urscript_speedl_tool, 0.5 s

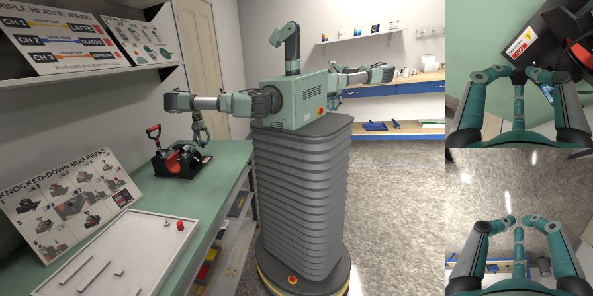R 701 394 1402, 0 100 0, -59 0 81, 14, tips 0 -15 147, 13 8 146, -13 7 146. L -191 436 1199, 0 100 0, -60 0 -80, 29, tips 0 22 146, 19 -11 146, -20 -11 146. Base. Camera 1372, -6 38 92, 99 15 0

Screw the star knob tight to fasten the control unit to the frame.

speedl(in_tool([0.000, 0.000, 0.000, 0.00, 0.00, 0.00]), a=5) # right
rq_move(229) # right
set_thumb([0.000, 0.000, 0.000]) # right
set_index([0.000, 0.000, 0.000]) # right
set_middle([0.000, 0.000, 0.000]) # right
speedl(in_tool([-0.005, -0.007, 0.038, 0.00, 0.00, 0.00]), a=5) # left
rq_move(230) # left
set_thumb([0.000, 0.000, 0.000]) # left
set_index([0.000, 0.000, 0.000]) # left
set_middle([0.000, 0.000, 0.000]) # left
set_base([0.000, 0.000, 0.000])
